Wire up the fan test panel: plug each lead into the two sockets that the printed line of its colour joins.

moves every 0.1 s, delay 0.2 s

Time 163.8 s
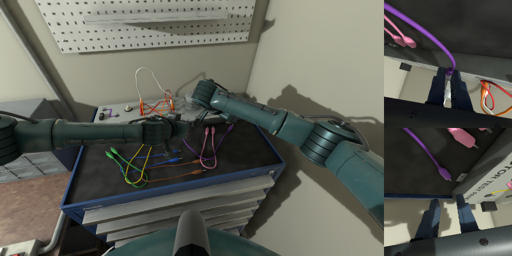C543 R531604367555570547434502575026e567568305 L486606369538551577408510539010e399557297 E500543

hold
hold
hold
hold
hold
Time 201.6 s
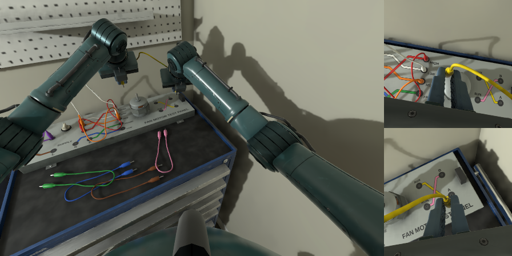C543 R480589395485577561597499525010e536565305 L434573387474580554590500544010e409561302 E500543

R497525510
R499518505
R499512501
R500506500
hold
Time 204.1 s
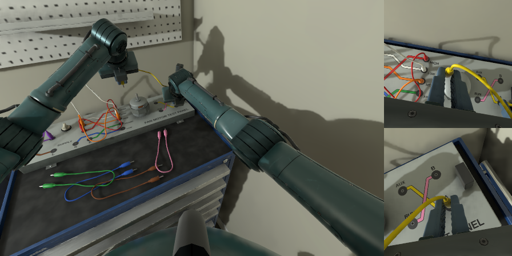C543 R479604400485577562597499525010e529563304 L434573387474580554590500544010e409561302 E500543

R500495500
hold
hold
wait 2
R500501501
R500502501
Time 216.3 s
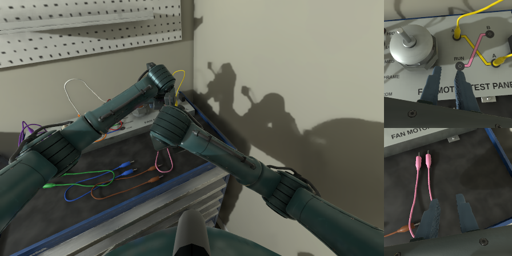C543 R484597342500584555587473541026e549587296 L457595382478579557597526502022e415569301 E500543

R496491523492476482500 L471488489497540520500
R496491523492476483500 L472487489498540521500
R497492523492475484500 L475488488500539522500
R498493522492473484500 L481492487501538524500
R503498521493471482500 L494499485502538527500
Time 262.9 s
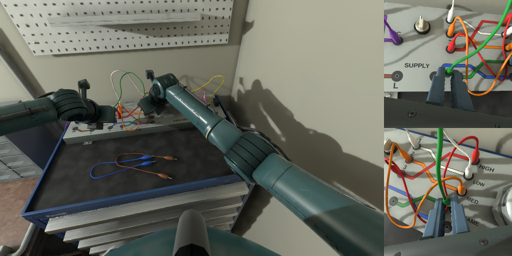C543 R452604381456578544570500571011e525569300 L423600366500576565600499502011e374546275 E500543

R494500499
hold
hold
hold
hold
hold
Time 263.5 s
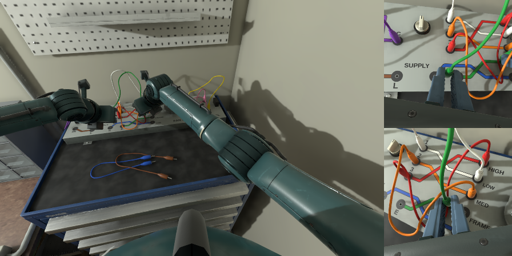C543 R449604380456578544570500571011e523567300 L423600366500576565600499502011e374546275 E500543

R501501500
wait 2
R503499500 L502501501
R506499500 L505502501
R508498500 L508501502
R508498500 L509501502
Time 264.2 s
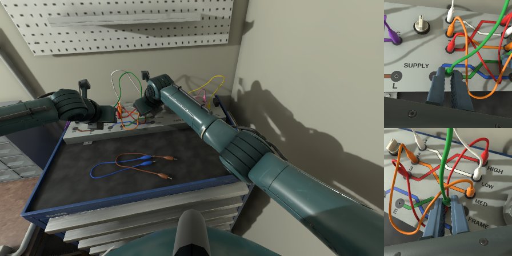C543 R451604380456578544570499571011e525568300 L424601366500576565600499502011e375547276 E500543

R509498501 L509501502
R509499501 L509501501
R508500501 L508501501
R507500500 L507501501
R504499500 L504500501
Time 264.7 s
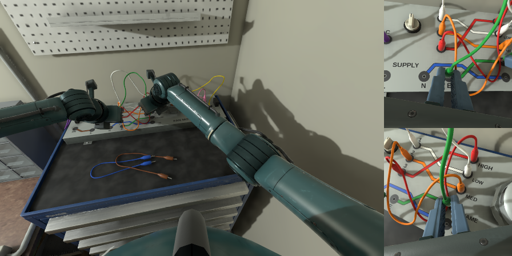C543 R455603380456578544570500571011e529571300 L429601367500576565600499502011e377547279 E500543

hold
hold
hold
hold
L500493500500504500500
L499485501500510500500
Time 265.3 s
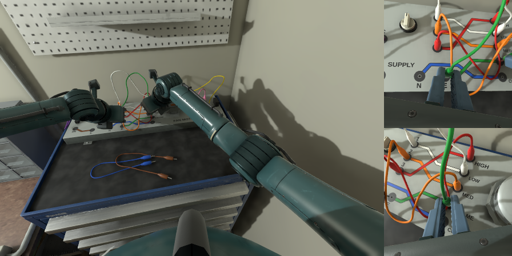C543 R456603380456578544570500571011e530572300 L430601367500576565600499501011e378548279 E500543

L499480502500516500500e492488490
L500480502499520500500e492487490
L503486503497526501500
L506493505496531501500
L507495507499534500500
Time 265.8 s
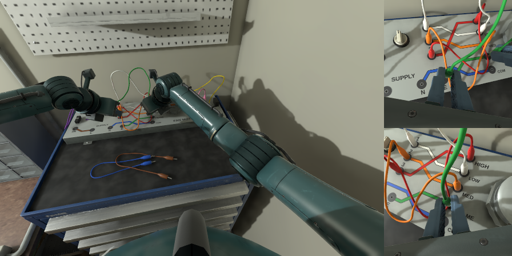C543 R456602380456578544570500571011e530571301 L430592369522578559594499466011e375542276 E500543

L508497506501534499500
L511498507502531499500
L515499509502527499500
L518501513502521499500
L519503514501515499500
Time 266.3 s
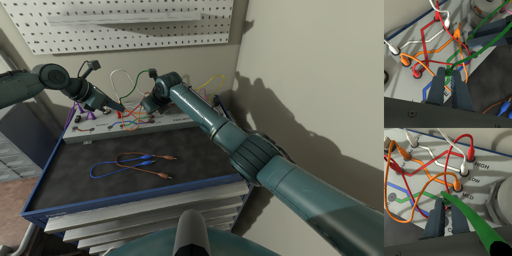C543 R456602380456578544570500571011e530571301 L436590373551576540563499422011e378545281 E500543

L515509510500509500500
L508514505500504500500
L503518503
L501518501
L500516499e501504501
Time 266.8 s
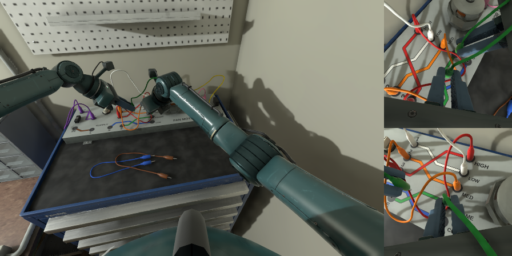C543 R456602380456578544570500571011e530571301 L441597377556576534554499416011e385549288 E500543

L497512497e498501498
L493506493
L491502490
L491500489
L491500490
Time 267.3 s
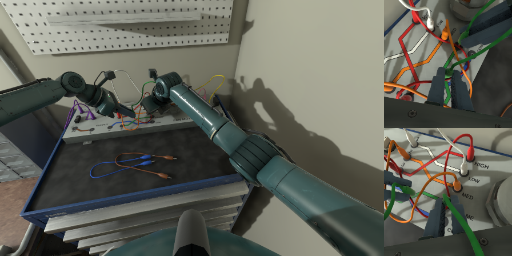C543 R456603380456578544570500571011e530571300 L439601375555576535554499416011e383550285 E500543

L492500491
L493500493500501500500
L496500496
hold
hold
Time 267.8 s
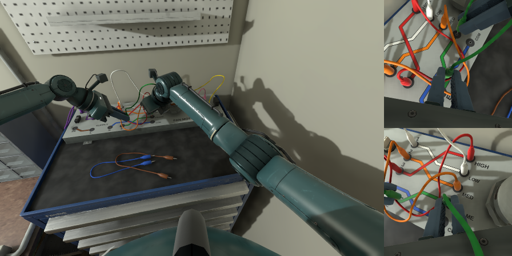C543 R456603380456578544570500571011e530571301 L435601371555576534553499415011e380550282 E500543

L500500500
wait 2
R500501501
R500503501
R500505500
R500506500
R500506500
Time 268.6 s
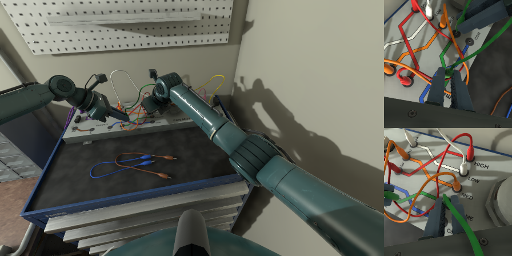C543 R456604380456578544570500571011e530572300 L435601371555576534553499415011e380550281 E500543

R500504500
hold
hold
R500507500
R500511500
R500514500498500499500
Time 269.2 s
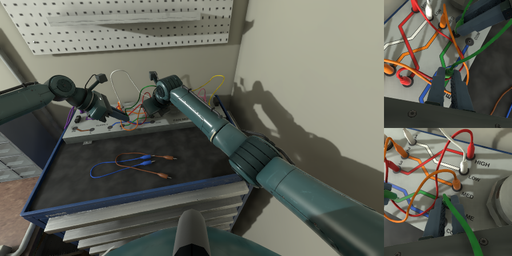C543 R456605381455578544570500571011e530572300 L435601371555576534553499415011e380550282 E500543

R500517500498500498500
R500518500497500498500
R500517500
R501514500
R501511500498500499500
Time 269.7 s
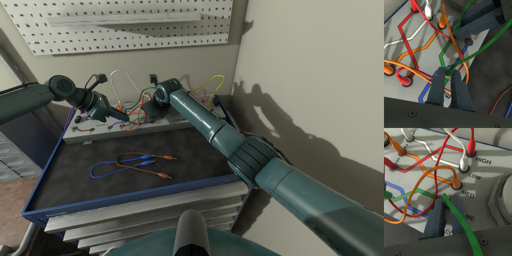C543 R456607381456578544570499572011e528572300 L435601371555576534553500415011e379550282 E500543

R500505500499500499500
R500500500500500500500
R500499500
hold
hold
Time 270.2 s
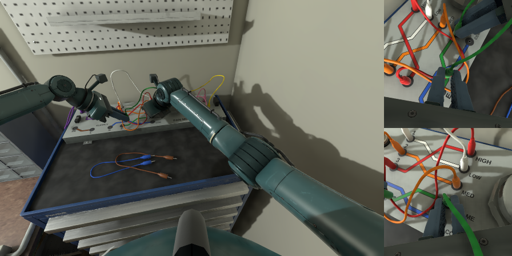C543 R456607380455578544570500572011e530573300 L435601371556576534553499415011e380550281 E500543

L500494500
L501488501
L500484501500498501500
L498483500499494501500
L492487496499485501500
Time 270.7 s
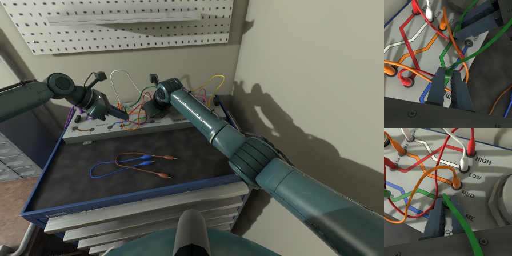C543 R456607380455578544570500572011e529573300 L436597371555576535554500416011e379549281 E500543

L486492493500476501500
L486496493500470501500e486487481
L489499495499468500500e492487489
L493502497498467500500
L495504498499467501500
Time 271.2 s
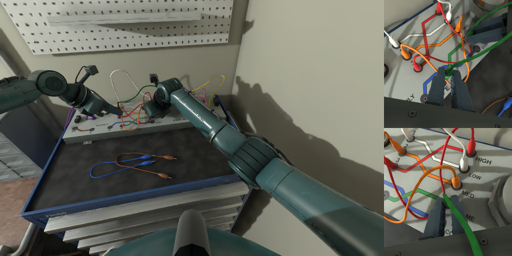C543 R456607381455578544570500572011e530573300 L431593369538577551581500441011e374543274 E500543

L497504499501467500500
L498504499503470499500
L499507499503479499500
L500511500502489500500
L501512500501495500500
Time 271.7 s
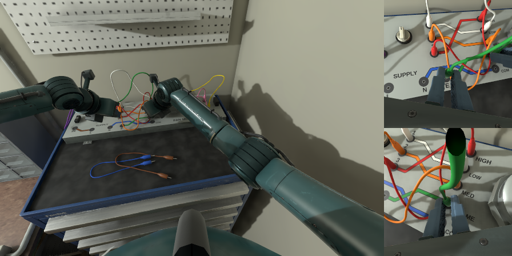C543 R456607380455578544570500572011e529573300 L429595367504577564600500494011e376543277 E500543

L501510500
L501506500
hold
hold
hold
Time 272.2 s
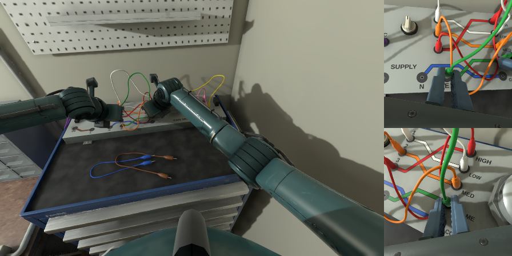C543 R456607380455578544570500572011e529573300 L429600367501576565600500499011e377545278 E500543

hold
L501501500
L502502500
L502504500
L502505500
L501506500
L500507499
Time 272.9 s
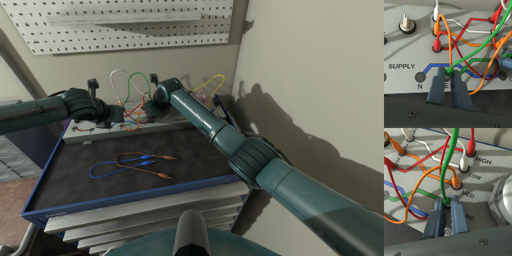C543 R456607380455578544570500572011e529573300 L430601367501576565600500499011e377546279 E500543

L500506499
L500505499
hold
hold
hold
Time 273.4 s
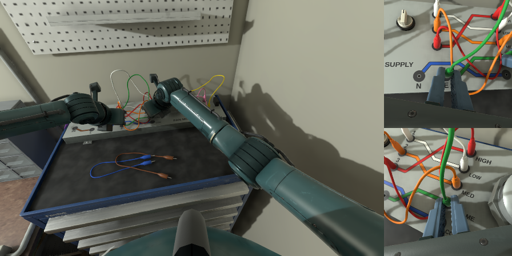C543 R456607380455578544570500572011e529573300 L430604367501576565600500499011e377547279 E500543

R500501500500500500500 L501506499
R500504500499500500500 L501510499
L501514499497500500500
L501516499e503501504
L501518499496500499500
L501515498
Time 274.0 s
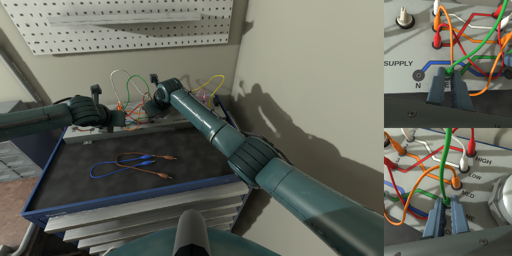C543 R456607381455578544570500572011e529572300 L430606368500576565600500499011e378548280 E500543

R500502500 L501513498
R500499500500500500500 L501510498497501500500
L501504499498501500500
L501499499499500500500
L501498499
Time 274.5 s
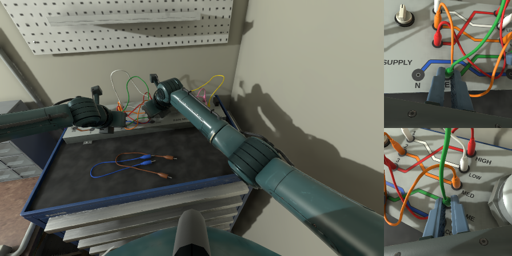C543 R456607381455578544570500572011e530573300 L430606368501576565600500499011e378547280 E500543

hold
hold
R500499500500500500513 L501498499500501500529
hold
hold
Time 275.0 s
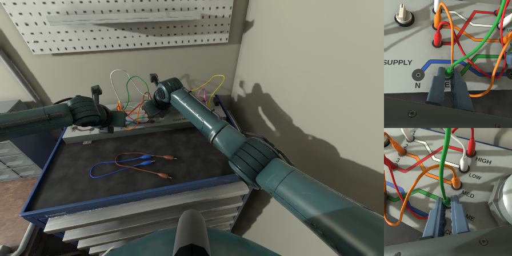C543 R456607380455578544570500572017e530573300 L430606367501576565600500499014e378547279 E500543

hold
hold
hold
R501497498 L500497498
R504493496 L500493495
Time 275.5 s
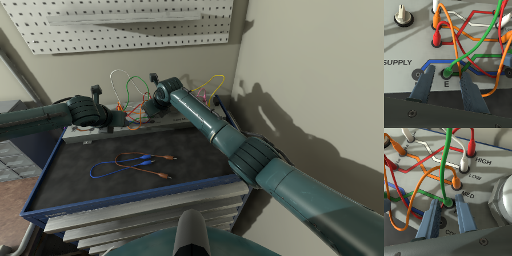C543 R456606380455578544570500572024e529573300 L430605367501576565600500499040e378547279 E500543

R507486493e514504502 L500486490
R511478489 L499478485
R510474485502499502500 L500474481
R506476481506498504500 L500476480
R500483477512497508500 L500482482499499499500
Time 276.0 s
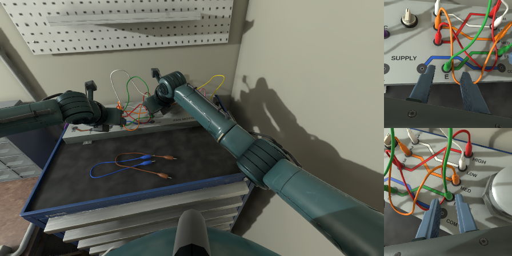C543 R460598376454577545569500572024e536576300 L430597361501576565600500498040e374544275 E500543

R492489472518495512500 L500488484
R487494468523494515500 L500493485499499500500
R484494466526494516500 L500496485499499500500
R484495465526495516500 L501496486
R485495466525496515500 L500496486499499499500
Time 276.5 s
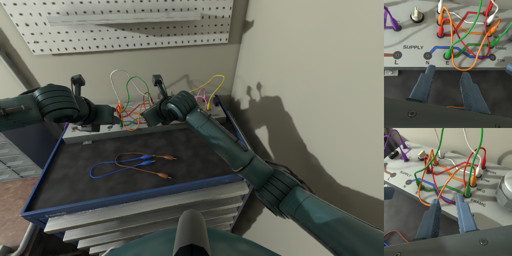C543 R455592360434542563564487576024e548595288 L430591352501577564600499500040e371542270 E500543

R488495471522497513500 L500497488
R491496479516498509500 L500498492499500500500
R495498488510499505500 L500499496
R498499495
R499500499501500501500
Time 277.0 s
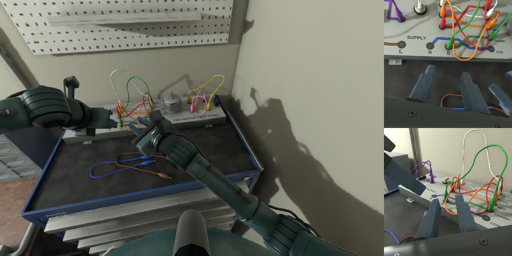C543 R450590348427511568564476573024e550608272 L430589347501578563600498501040e370542267 E500543

hold
R500501501
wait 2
B499501500
B495505506
B488511516
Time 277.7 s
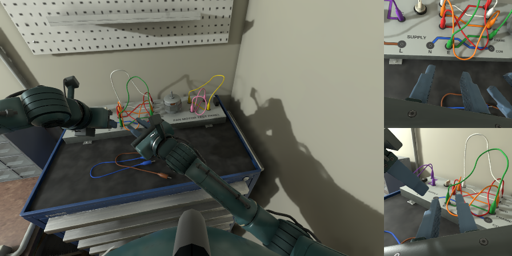C543 R450590348427510568565476573024e549608271 L430589347501578563600498501040e370542267 E500543

B479519528
B471526536
B466530542
B465531544
B466529542
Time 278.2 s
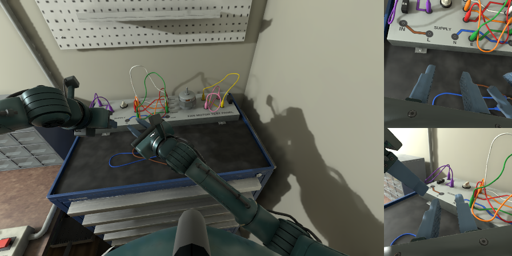C543 R450590348427510568564476573024e547608270 L430589347501578563600498501040e367542263 E500543

B471525536
B478518527
B488511516
hold
hold
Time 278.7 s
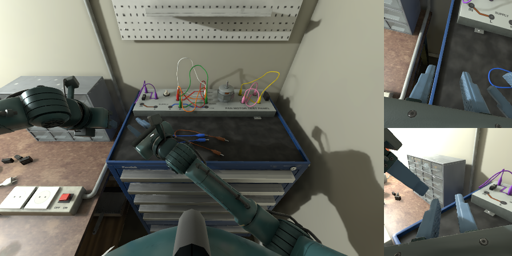C543 R450590348427510568565476572024e550609271 L430589347501578563600498500040e370542267 E500543

hold
hold
hold
hold
hold
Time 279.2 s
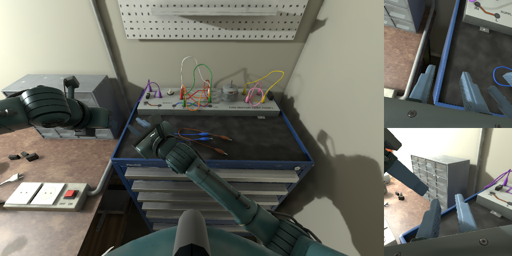C543 R450590348427510568565476573024e549608271 L430589347501578563600498500040e370542267 E500543

hold
R506502504499499496500 L503497500500501500500
R513504509498497492500 L507494500500503500500
R524507516497494486500 L513490501499505499500
R533511521495490480500 L517487502499507499500
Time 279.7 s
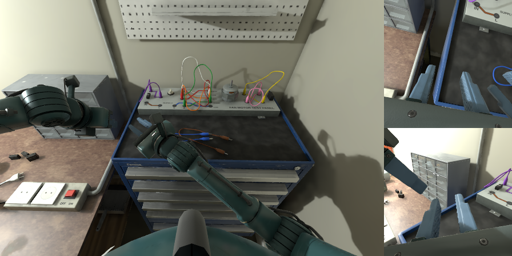C543 R452591350427515567562474574024e554606275 L431588347502578563600498499040e370542268 E500543

R540512525494487477500 L519484502499508499500
R544513528494486476500e546438542 L520483501499508499500
R545513528494485477500e532445530 L520482501499508499500
R543512525493484478500e519454521 L520483501499508499500
R539510519491486479500e507462517 L518486502500508499500
